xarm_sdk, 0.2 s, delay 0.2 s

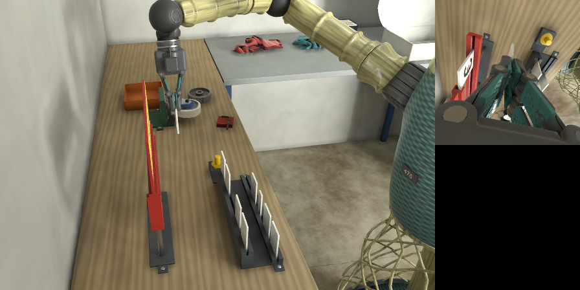R 743 -319 253, 0 27 -96, -100 5 2, 3. Camera 852 671 762, -19 -82 -55, -97 23 -1
arm.set_servo_cartesian([743.3, -319.4, 252.7, 179.0, 15.4, -93.1])
arm.set_gripper_position(23)

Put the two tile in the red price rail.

arm.set_servo_cartesian([814.0, -330.0, 245.2, 179.5, 15.0, -93.2])
arm.set_gripper_position(0)
